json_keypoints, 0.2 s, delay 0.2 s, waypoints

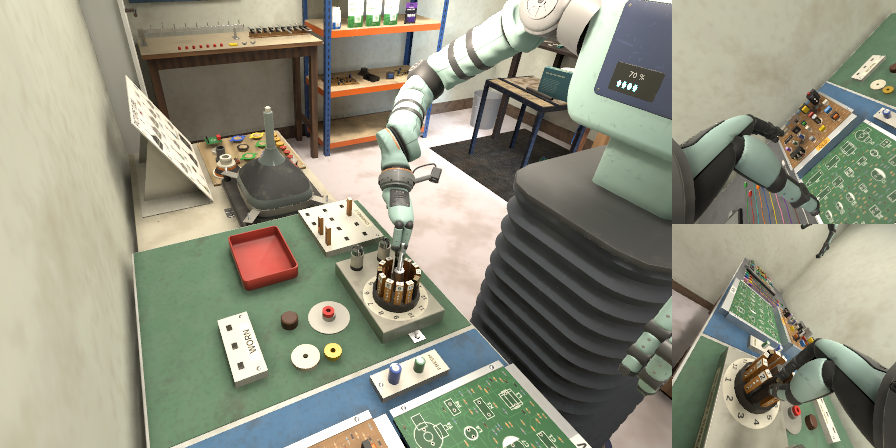R 371 -140 99, 13 23 -97, 49 83 26, 0, tips 12 31 105, 13 48 106, 6 36 58. L 397 244 317, 0 0 -100, -100 0 0, 81, tips 13 10 103, 18 -89 104, 3 -90 105. Base. Camera 715 301 562, -36 -72 -59, -90 43 2
{"right": {"points": [356.0, -166.8, 214.9, 366.6, -148.1, 96.4, 376.4, -131.4, 101.6], "thumb": [12.4, 30.9, 104.8], "index": [13.4, 47.8, 105.5], "middle": [5.5, 36.5, 57.8]}, "left": {"points": [397.0, 243.4, 436.6, 346.6, 243.5, 316.6, 447.2, 243.5, 316.5], "thumb": [12.8, 10.3, 103.3], "index": [17.8, -89.1, 104.3], "middle": [3.4, -89.6, 105.2]}, "base": [0.0, 0.0, 0.000]}

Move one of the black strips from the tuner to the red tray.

{"right": {"points": [365.1, -171.2, 274.9, 375.5, -152.5, 156.3, 385.5, -135.5, 161.7], "thumb": [13.4, 37.5, 102.9], "index": [14.3, 42.2, 103.8], "middle": [5.5, 36.4, 57.7]}, "left": {"points": [396.6, 243.8, 436.0, 346.2, 243.7, 316.0, 446.8, 243.8, 315.9]}}
